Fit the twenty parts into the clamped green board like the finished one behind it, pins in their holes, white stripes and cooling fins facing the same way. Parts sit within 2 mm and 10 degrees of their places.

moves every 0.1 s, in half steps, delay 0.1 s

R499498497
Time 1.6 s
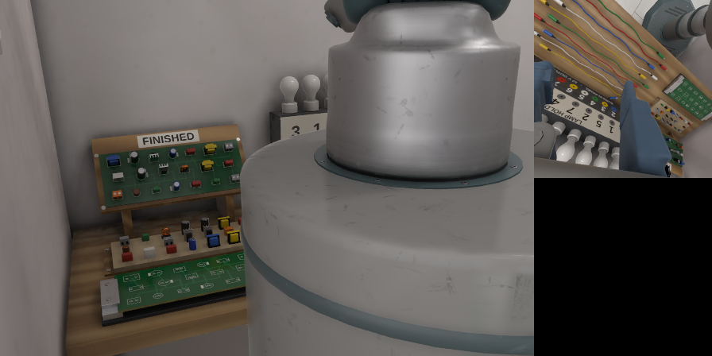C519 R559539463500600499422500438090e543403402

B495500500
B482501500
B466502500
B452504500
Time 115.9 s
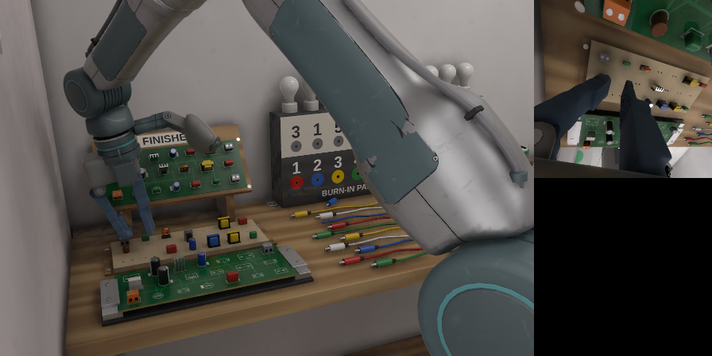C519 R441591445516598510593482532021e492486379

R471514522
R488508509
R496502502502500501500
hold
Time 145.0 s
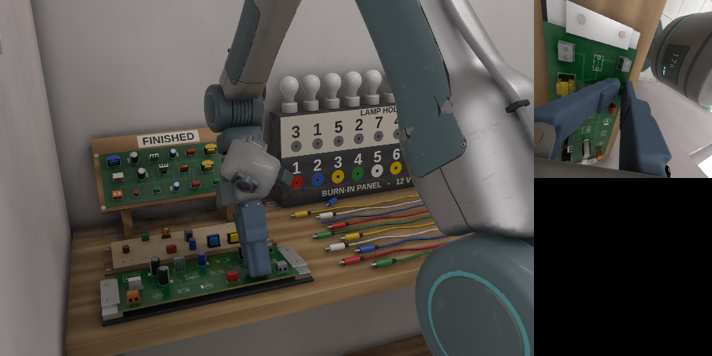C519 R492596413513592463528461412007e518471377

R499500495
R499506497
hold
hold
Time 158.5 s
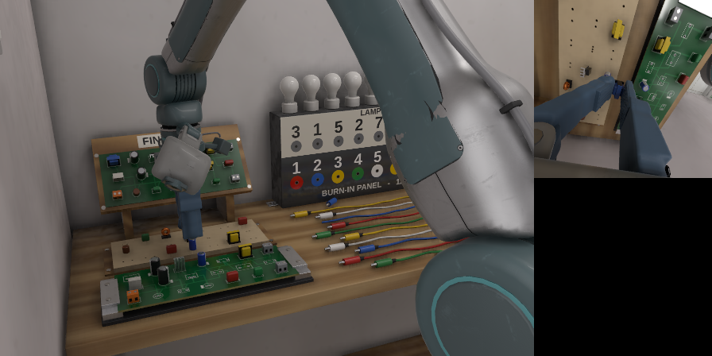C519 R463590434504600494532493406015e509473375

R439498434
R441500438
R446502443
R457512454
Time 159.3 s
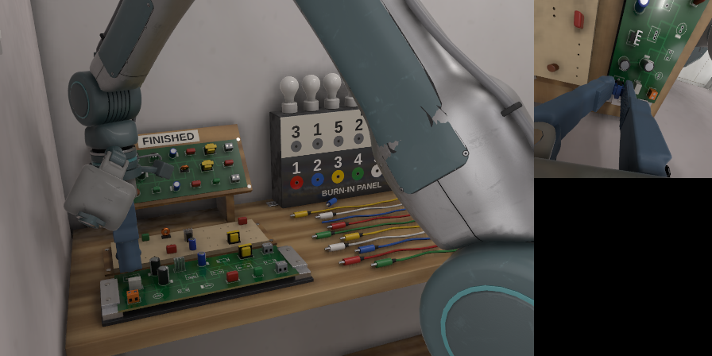C519 R443593414504600494532493406015e500474367

hold
hold
hold
hold
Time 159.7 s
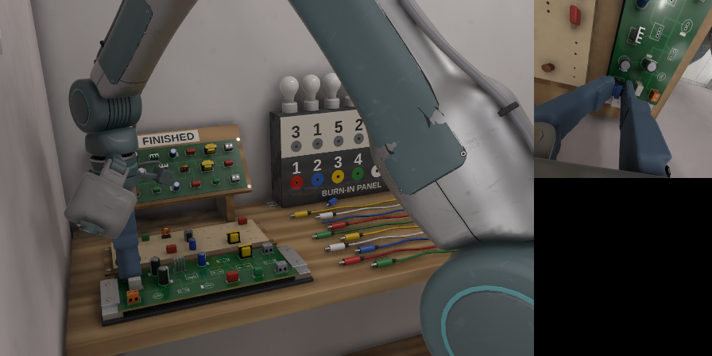C519 R443595414503600494532493406015e499475368

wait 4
R502502501500502500500
R502506501
R502508501
R501504498
hold
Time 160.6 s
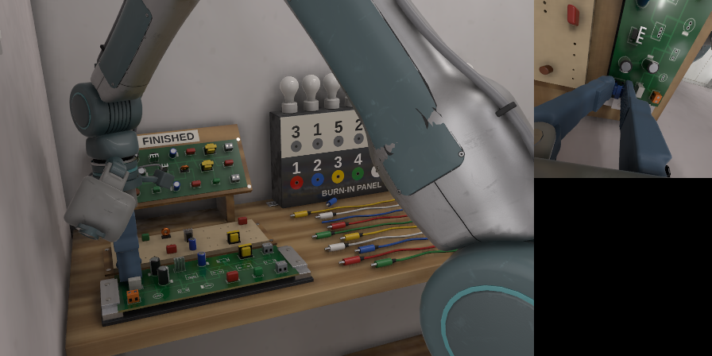C519 R443597414503600493532493405015e499475368

hold
hold
R503498499500500500510
R503500499500500500505
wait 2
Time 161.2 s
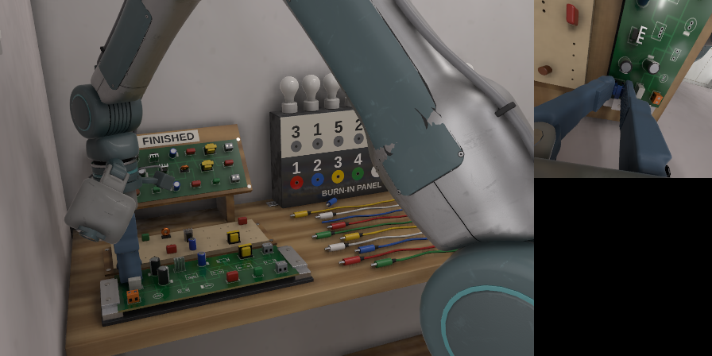C519 R443597414503600493532493405019e498475369

hold
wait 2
R501492498
R502486497
R502478497
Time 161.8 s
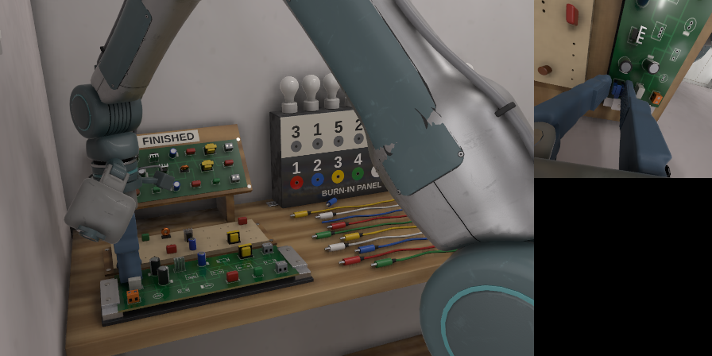C519 R443597414503600493532493405020e499475369

R503472499
R506472506500504500500
R511474513500512500500
R524482530502530501500
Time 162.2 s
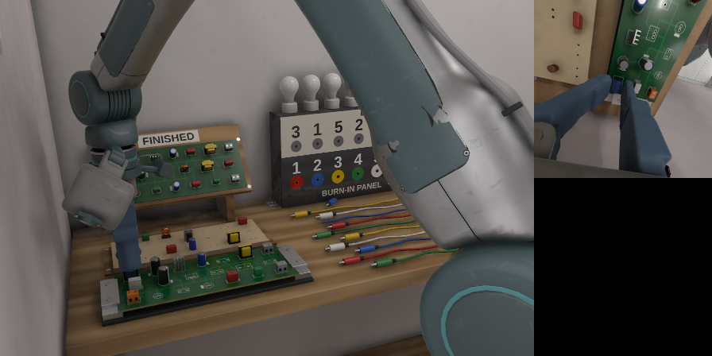C519 R444592414503600493530493405020e500474367

R537488547503550502500
R549494566504572500500
R550496578504586500500
R545498582504592500500
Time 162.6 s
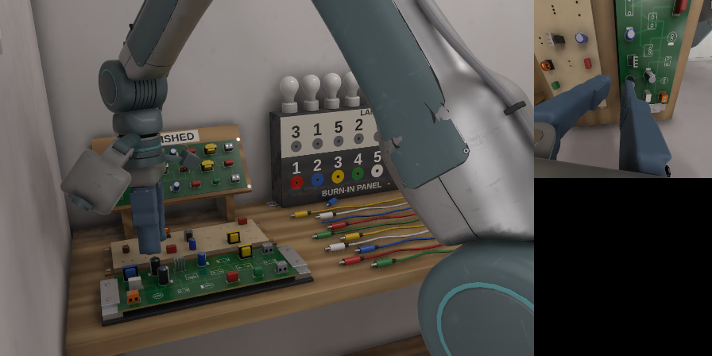C519 R451590425501600495492495400020e505473370

R537498580505594499500
R527496573504594498500
R515498569504592498500
R506504561504586498500
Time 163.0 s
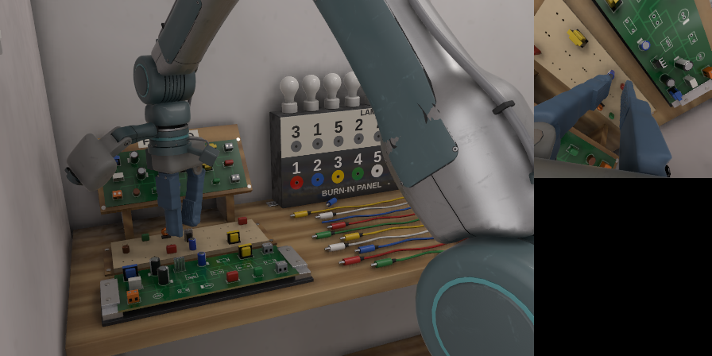C519 R458590440499600497433497426020e507475377

R501508549505574496500
R497512533504552498500
R496512519503532499500
R498508508502516501500
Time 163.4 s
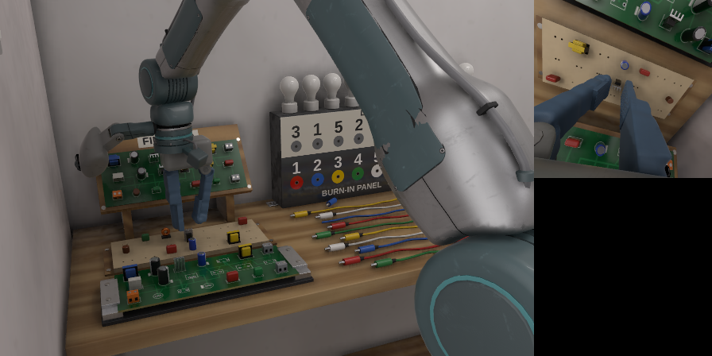C519 R458592450501600499407500463020e506480383

hold
hold
R501496498
hold
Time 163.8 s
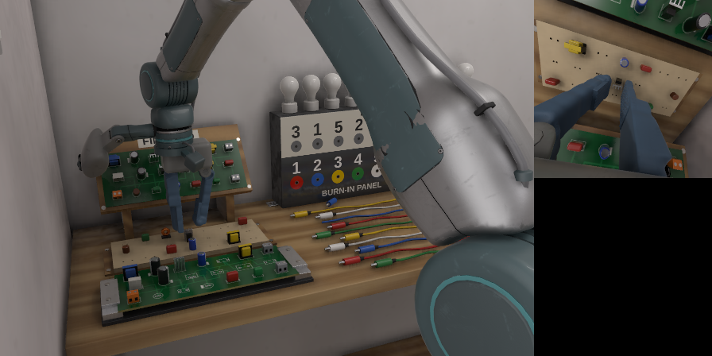C519 R457593450501600499405500467020e505481384

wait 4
R501508498
R501516498
R501522498
R501520498
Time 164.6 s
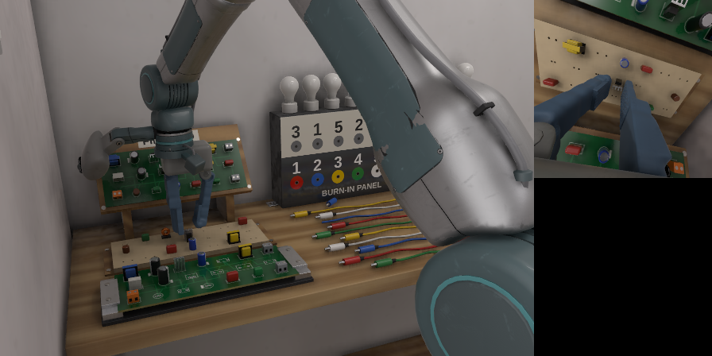C519 R457595450501600499406500467020e505482384

R501516498
R501510498
R503504499
hold
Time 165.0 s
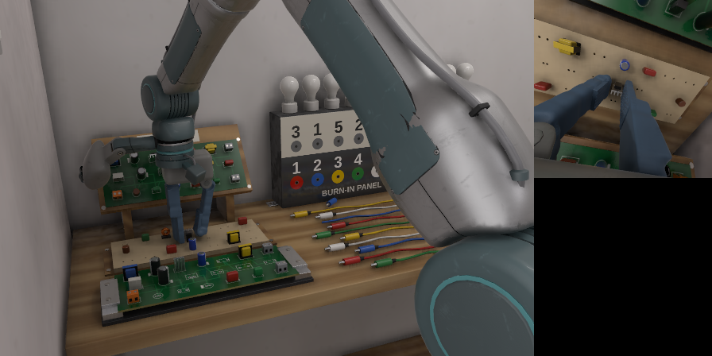C519 R457598450501600499406500467020e504483385

R503500499
R501498498501500498489
hold
R501498498500500500500
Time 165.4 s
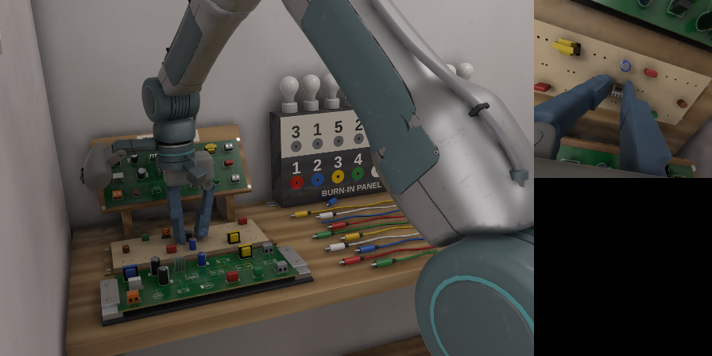C519 R458599451501600500406501467020e504483386

R501498498
hold
hold
R501486498
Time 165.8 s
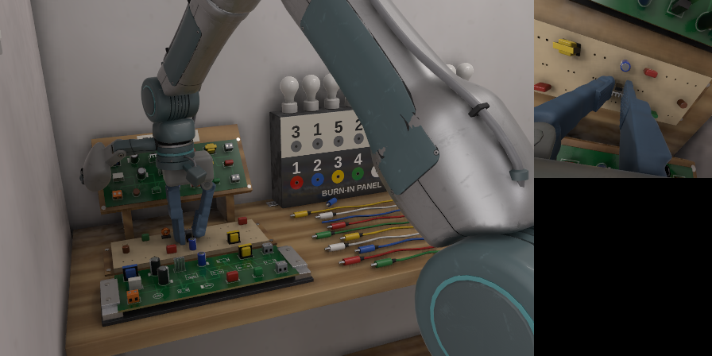C519 R458599450501600499406501467015e504483386

R500474496
R504460486
R506458471
R509466452
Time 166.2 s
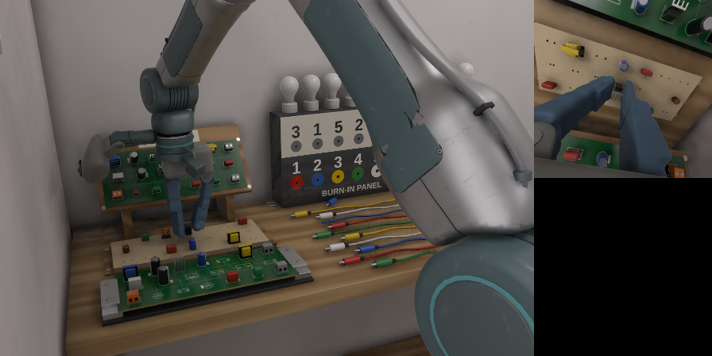C519 R458594449501600500406501467015e505481384

R512480435
R514492425
R514494420
R515498419
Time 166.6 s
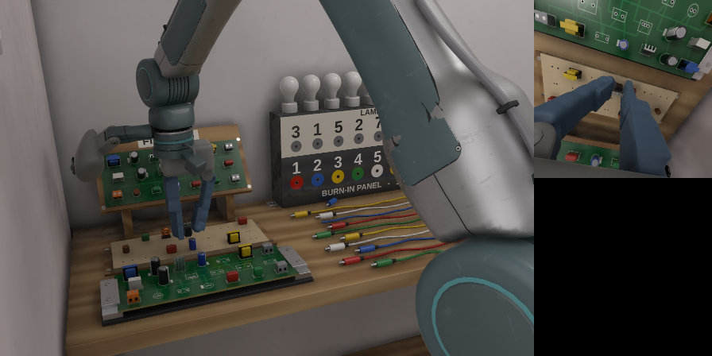C519 R460591436501600500406501467015e508474375

R515498419
R516498426
R512500435
R509508452
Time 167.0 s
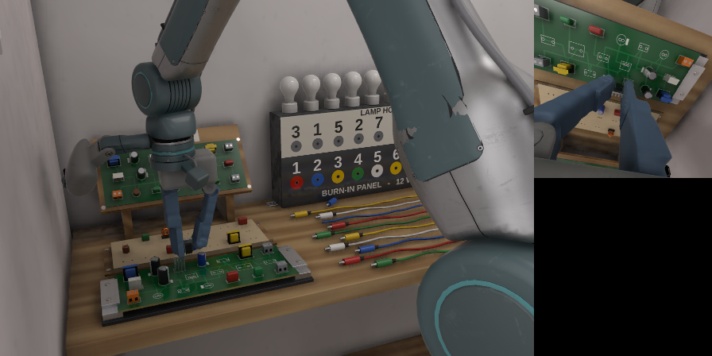C519 R463591421501600500406501467015e512468366

R508518467
R505522484
R503520495
hold
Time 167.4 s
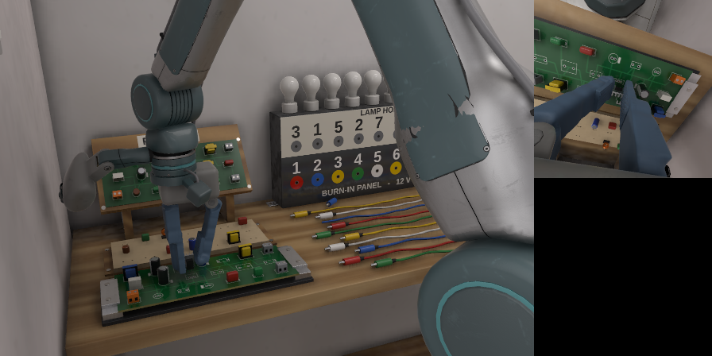C519 R464595416501600500406501467015e512467364

hold
hold
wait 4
R501500498
R500502500
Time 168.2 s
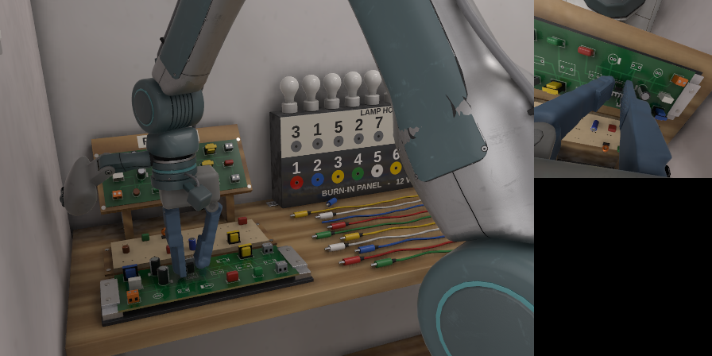C519 R464595416501600500406501467015e511467364

R503506499
R503508499
R503506499
hold
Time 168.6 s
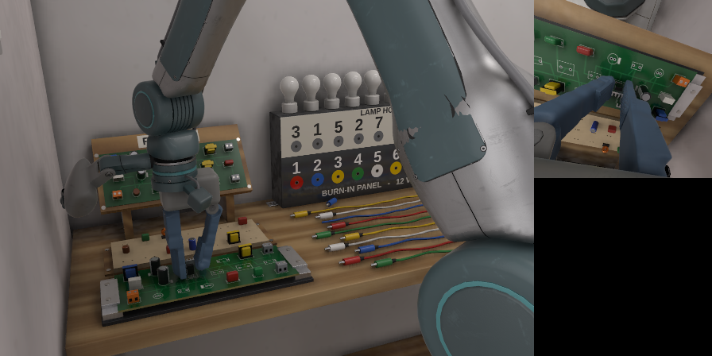C519 R464596416501600500406501467015e511468365

hold
R501500498
R501496498
hold
R504496498
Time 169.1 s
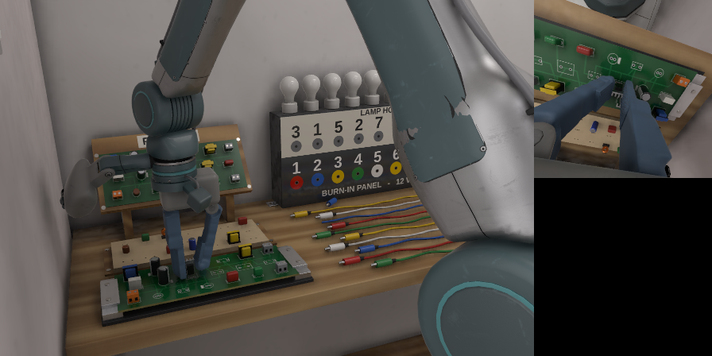C519 R464596416501600499406501467015e511468365

R504500498
R503504499
hold
R501500498
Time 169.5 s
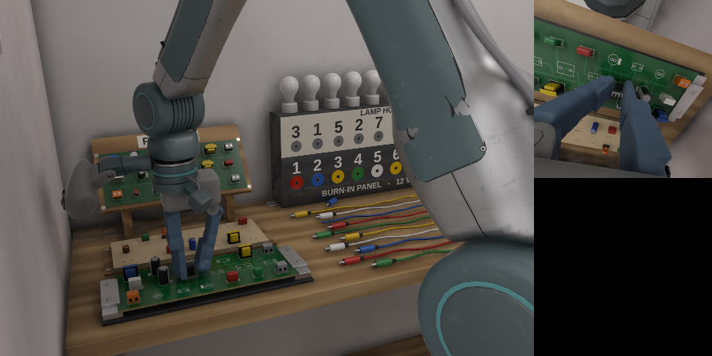C519 R464597416501600499406501467015e511468365

hold
hold
hold
R501500498
R501502498
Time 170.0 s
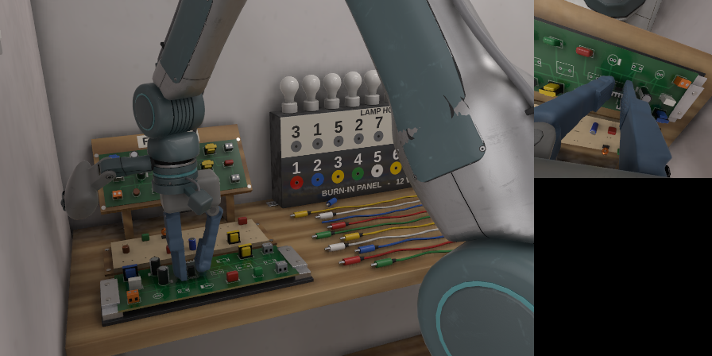C519 R464597416501600500406501467015e511468365

R501502498
hold
hold
R500498500500500500510
R500498500500500500505
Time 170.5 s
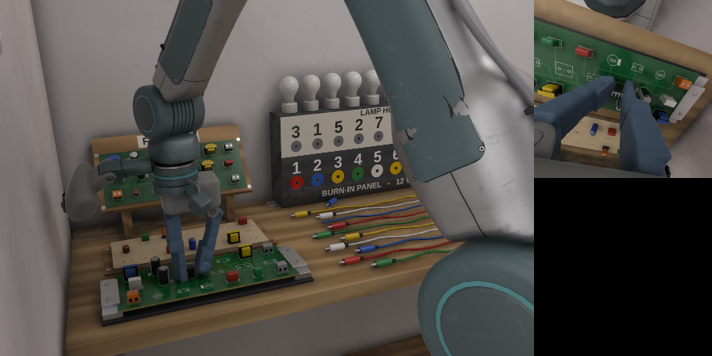C519 R464598416501600500406501467015e511468365

hold
R501500498
hold
hold
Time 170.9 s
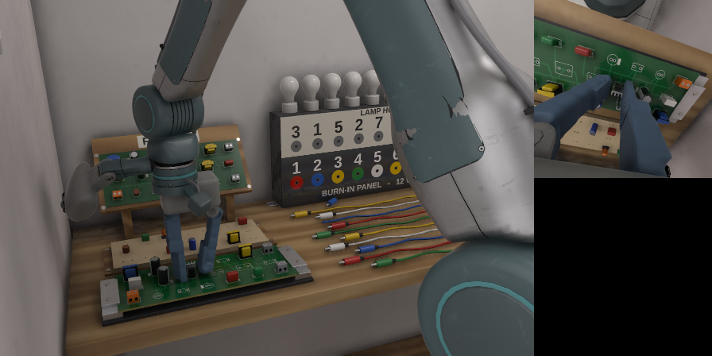C519 R464598416501600500406501467020e510468365

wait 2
R501494498
R501488498
R499478497
R501472498
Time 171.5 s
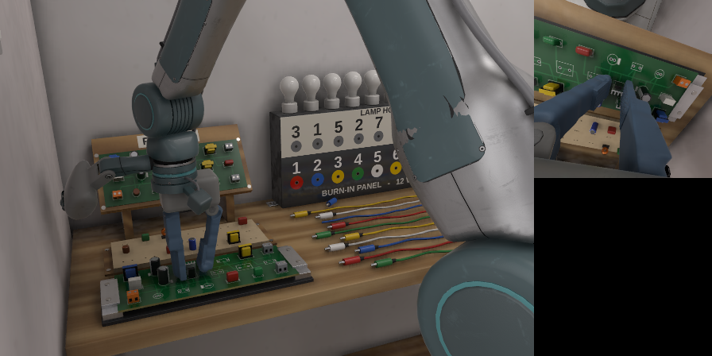C519 R464596416501600500406501467020e511468365

R498470503
R495474513501500503500
R480482542500500512500
R467490573500500521500
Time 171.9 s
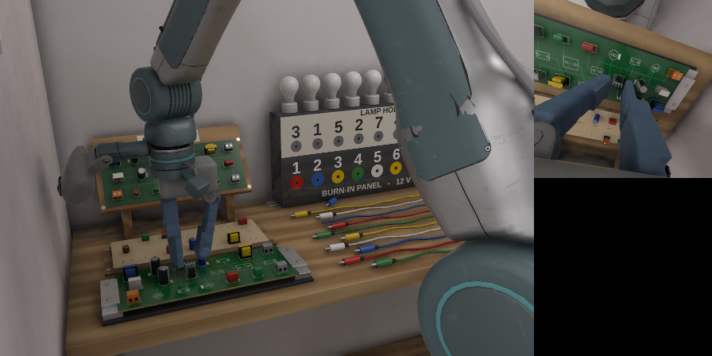C519 R463591417500600500406500467020e512467363

R455496601498500527500
R448498616499502530500
R445500621501502531500
R447502615501502531500
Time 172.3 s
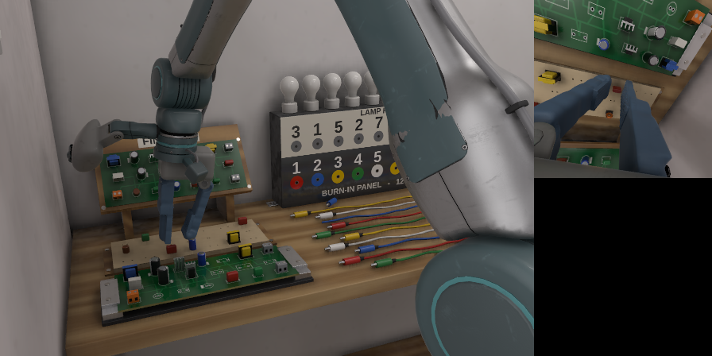C519 R453591438482598498407482468020e511472374

R457506589499502525500
R472508560500502516500
R487504527502502508500
R495500509502500504500
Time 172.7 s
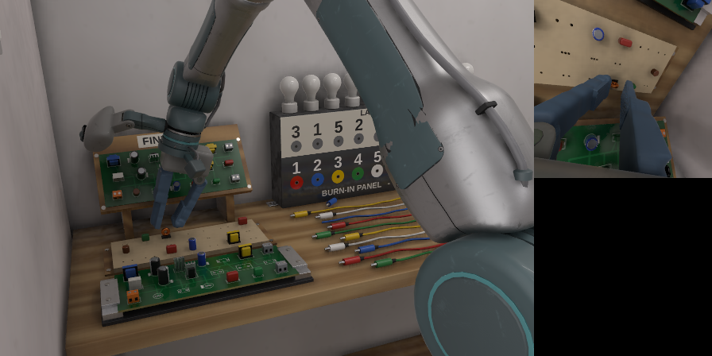C519 R446592454468595498410469469020e509481386

hold
hold
hold
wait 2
R501506498
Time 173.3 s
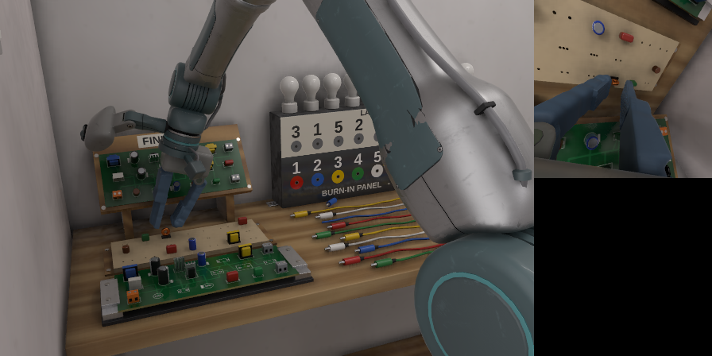C519 R445593455467594498411468469020e509481387

R501514498
R502520497
R501518498
R501514498
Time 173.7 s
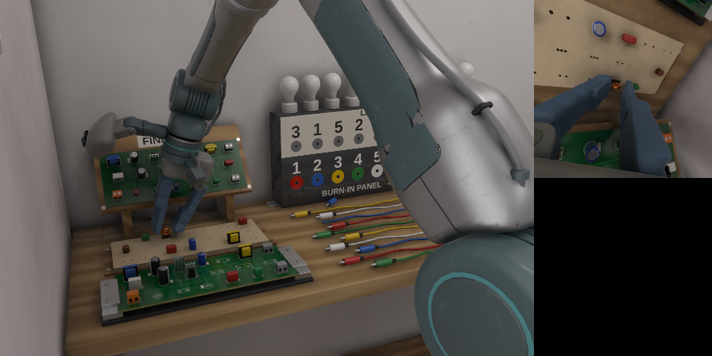C519 R445596454467594498411468469020e509482388

R501510498
hold
R501500498
hold
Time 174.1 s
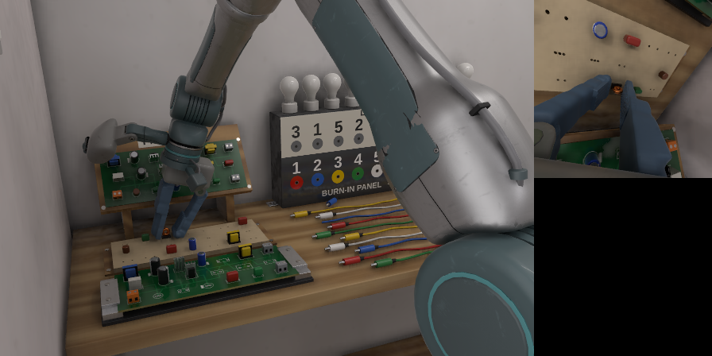C519 R446598454467594498411468469020e508483388

R501498498500500500490
R501498498
hold
hold
hold
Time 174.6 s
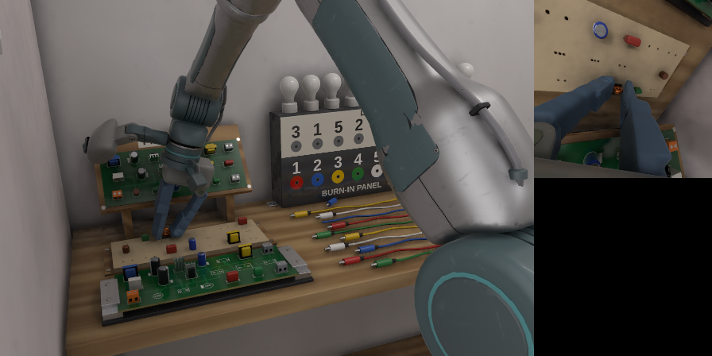C519 R446598454467594498411468469016e508483389

R499498497500500500494
hold
hold
hold
R501486498
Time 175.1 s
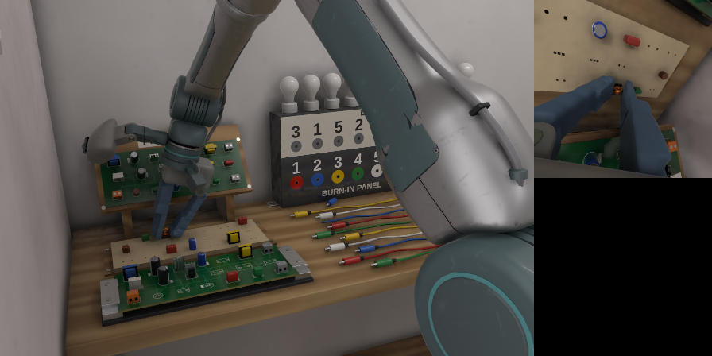C519 R445598454467594498411468469015e508483388

R503474495
R516460481
R529456462
R547460439
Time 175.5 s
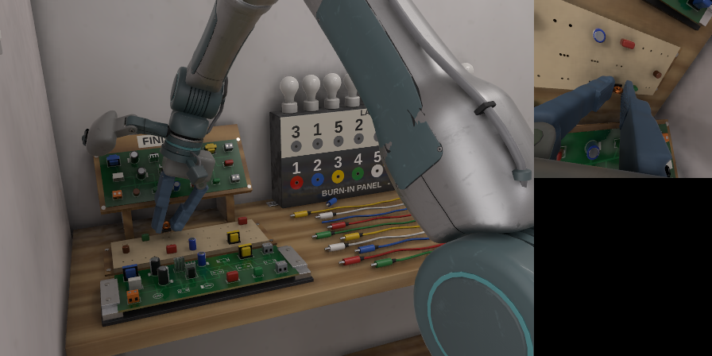C519 R447593452467594498411468469015e510481386

R561474420
R568490408
R573496403
R572500405498498499500
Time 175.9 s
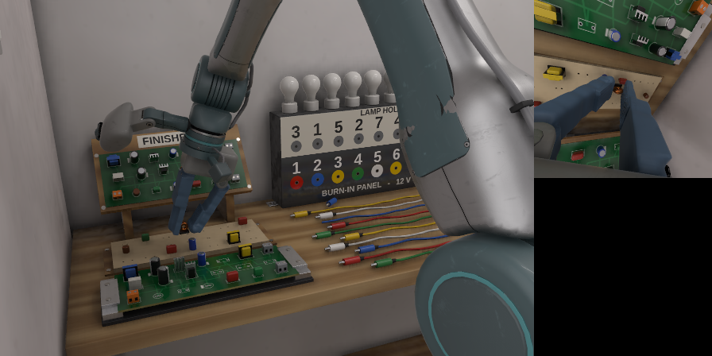C519 R459589436466594499411468469015e518470375

R569502410
R557512427
R541522445
R522528471
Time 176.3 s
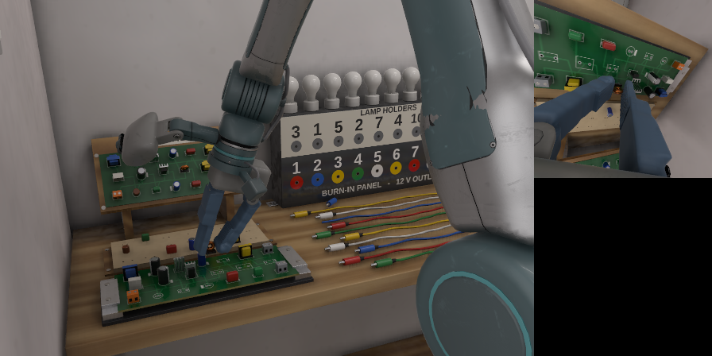C519 R471591420466594499411468468015e525463363

R509524489
R502512497
R501502498501500498500
hold
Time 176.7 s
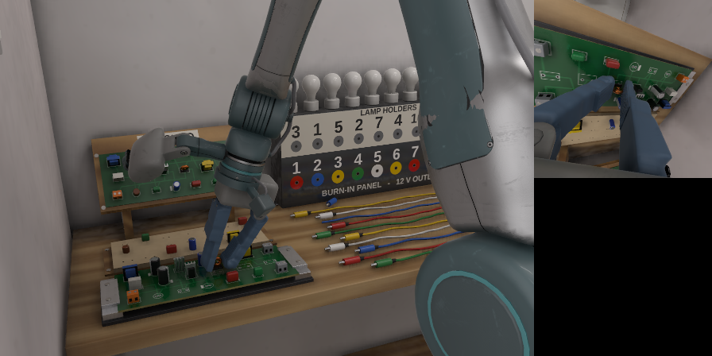C519 R473595418467594498411468468015e525463364

hold
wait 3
R499500497
hold
R498504499
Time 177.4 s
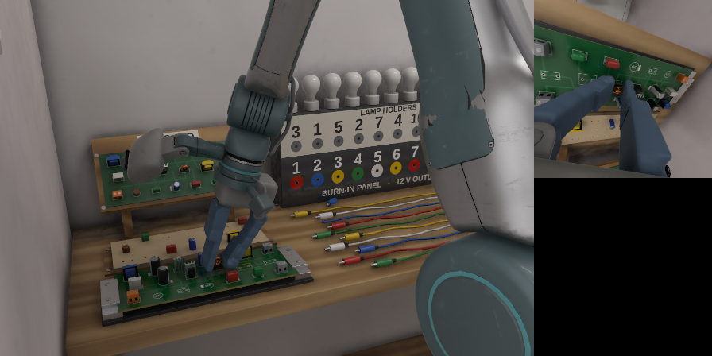C519 R473595418467595498411469468015e525463364

R500506500499502502500
R501506498
hold
hold
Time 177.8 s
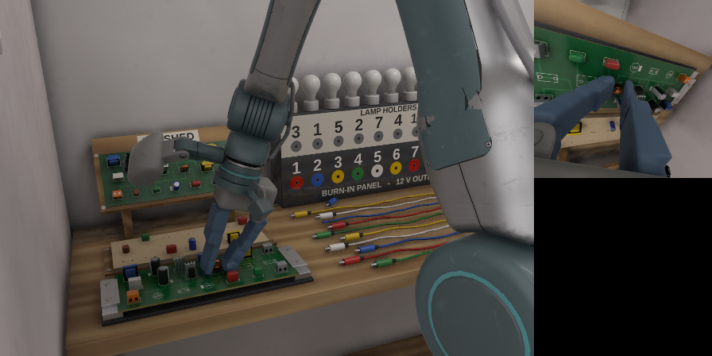C519 R472596418467594498411468469015e525464365

hold
R499500497500498500510
R501502498500500500504
hold
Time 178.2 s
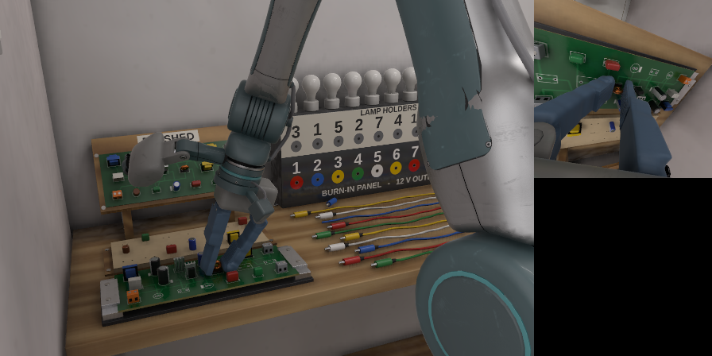C519 R472597418467594498411468468019e525464365

hold
hold
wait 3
R498488499
R498478499
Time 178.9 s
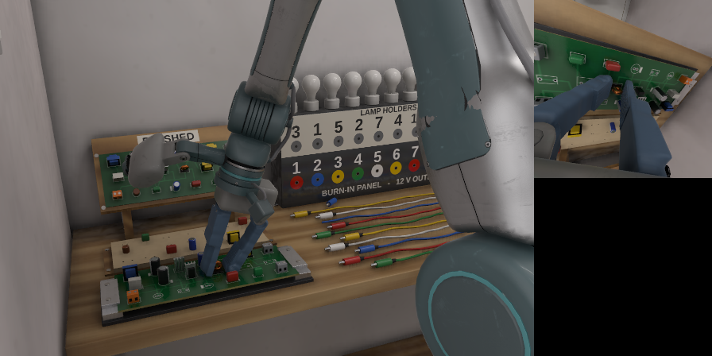C519 R473597418467594498411468469019e524464365

R499470509502498497500
R504468525502498492507
R508476558502498480500
R513488584501498470500
